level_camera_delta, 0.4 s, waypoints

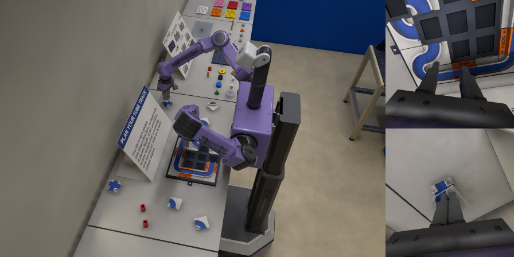R -118 1344 1520, -1 100 1, -61 0 -79, 6. L 21 1341 1171, 0 100 1, -55 1 -84, 43. Base. Camera 1425, 2 73 69, 100 -3 0

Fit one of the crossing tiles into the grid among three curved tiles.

R593489369499499499494 L439491346499493500500
